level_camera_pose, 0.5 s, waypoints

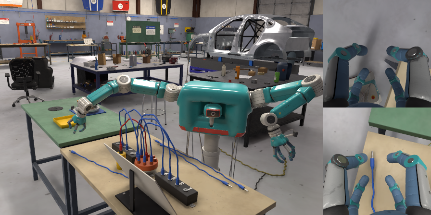R -539 633 1671, -41 85 32, 91 38 17, 47, tips 0 -30 123, 30 0 123, 0 30 123, -30 0 123. L 639 612 1259, 43 85 -30, 10 -37 -92, 47, tips 0 30 123, 30 0 123, 0 -31 123, -31 0 123. Base. Camera 803, 1 28 96, 100 -2 0
R365658668459585532591538517047t500500500i500500500m500500500r500500500 L660653565543585470510463408047t500500500i500500500m500500500r500500500 B500500500

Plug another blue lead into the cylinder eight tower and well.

Ri499500500 L659653564543585470509463408047m500499500 B515499516
